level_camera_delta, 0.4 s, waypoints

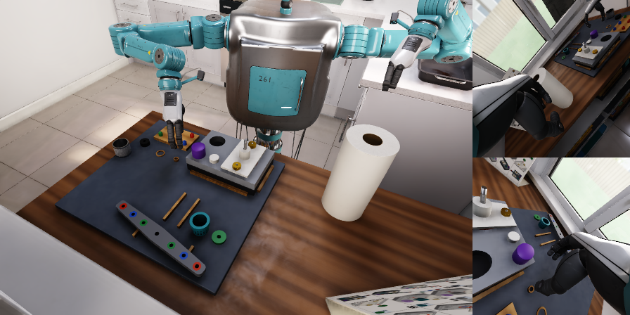R -158 521 641, 3 100 -1, 1 -1 -100, 59, tips 15 10 124, 24 84 125, 7 84 125. L 426 370 683, 0 100 0, 62 0 79, 12, tips 17 -27 106, 18 -66 108, 7 -43 74. Base. Camera 650, 2 68 73, 100 -2 0

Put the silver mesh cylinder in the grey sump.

R357519531501492502501t500500500i500500500m500500500 L500500500500500500501t500500500i501500500m500500500 B500500500
